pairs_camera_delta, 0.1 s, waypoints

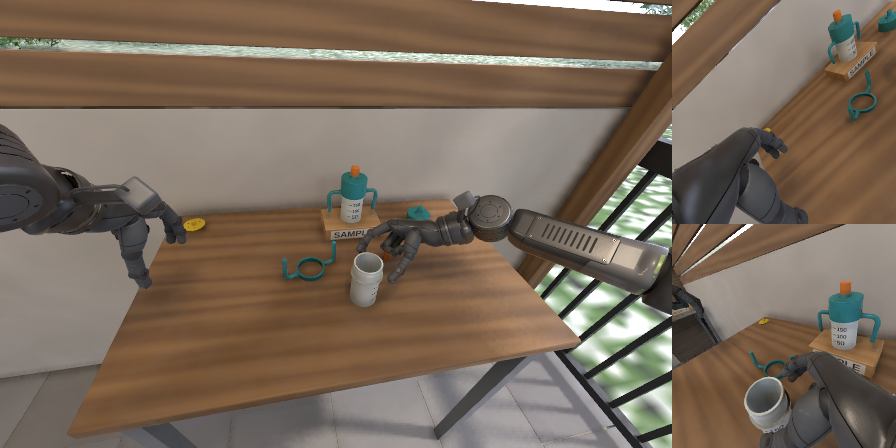R 85 77 536, -65 75 5, -57 -53 62, 78, tips 16 0 124, 24 93 125, 6 93 125, -10 40 66, -22 40 59. L -273 50 407, -5 78 62, 0 62 -79, 77, tips 15 0 125, 24 -93 126, 6 -93 125, -10 -40 66, -21 -39 60. Camera 485, 5 -78 -62

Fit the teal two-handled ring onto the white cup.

R: position x=+11 y=-31 z=-9 rotation rx=-3.0 ry=-3.8 rz=+9.2 grip=-1 thumb thumb_x=+0 thumb_y=+0 thumb_z=+0 index index_x=+0 index_y=+0 index_z=+0 middle middle_x=+0 middle_y=-1 middle_z=+0 ring ring_x=+0 ring_y=+0 ring_z=+0 little little_x=+1 little_y=-1 little_z=+1 | L: position x=+68 y=-6 z=+50 rotation rx=+0.2 ry=+0.3 rz=-0.4 grip=+1 thumb thumb_x=+0 thumb_y=+0 thumb_z=+0 index index_x=+0 index_y=+1 index_z=+0 middle middle_x=+0 middle_y=+0 middle_z=+0 ring ring_x=+0 ring_y=+0 ring_z=-1 little little_x=+0 little_y=+0 little_z=+0
